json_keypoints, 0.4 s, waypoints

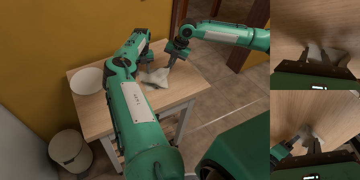R 646 -101 960, 3 29 -96, -77 -61 -21, 2. L 725 16 898, -16 6 -98, -26 -97 -2, 44. Camera 92 293 1620, 58 -20 -79, -40 -91 -6
{"right": {"points": [642.6, -135.6, 1074.5, 654.8, -93.9, 962.1, 637.8, -107.3, 957.4]}, "left": {"points": [745.1, 8.3, 1015.7, 717.2, -14.9, 896.9, 733.5, 47.0, 898.2]}}

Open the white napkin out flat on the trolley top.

{"right": {"points": [642.3, -135.5, 1074.8, 654.6, -93.7, 962.4, 637.3, -107.3, 957.7]}, "left": {"points": [745.5, 8.2, 1008.8, 717.7, -15.1, 889.9, 734.1, 46.8, 891.3]}}
